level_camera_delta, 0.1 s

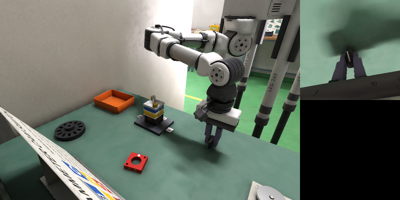R 188 361 404, 1 100 1, -79 0 62, 15. Base. Camera 390, -1 47 88, 100 1 0

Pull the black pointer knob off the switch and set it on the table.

R500512500500500500485
